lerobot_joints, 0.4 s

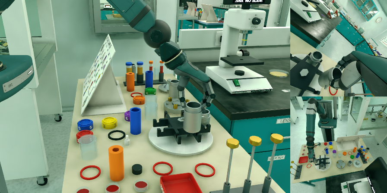R joints 4 41 95 8 -3, 699 -33 167, 0 -4 -100, 100 -2 0, 39, tips 16 19 124, 21 72 125, 4 74 125. Torso joints 643. Base. Camera 554 -738 485, 0 92 -39, 100 0 0
{"j1.pos": 4.2, "j2.pos": 40.6, "j3.pos": 94.5, "j4.pos": 7.5, "j5.pos": -3.4, "grip.pos": 41, "thumb_x.pos": 15.6, "thumb_y.pos": 19.0, "thumb_z.pos": 124.4, "index_x.pos": 21.2, "index_y.pos": 72.2, "index_z.pos": 125.3, "middle_x.pos": 4.1, "middle_y.pos": 74.0, "middle_z.pos": 125.5, "t1.pos": 642.9, "forward.pos": 0.0, "left.pos": 0.0, "turn_left.pos": 0.0}

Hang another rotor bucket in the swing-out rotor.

{"j1.pos": 3.7, "j2.pos": 40.1, "j3.pos": 96.4, "j4.pos": 6.2, "j5.pos": -3.5, "grip.pos": 25, "thumb_x.pos": 16.6, "thumb_y.pos": 37.9, "thumb_z.pos": 120.4, "index_x.pos": 20.5, "index_y.pos": 60.5, "index_z.pos": 122.7, "middle_x.pos": 4.6, "middle_y.pos": 67.0, "middle_z.pos": 123.5, "t1.pos": 643.0, "forward.pos": 0.1, "left.pos": 0.0, "turn_left.pos": 0.0}
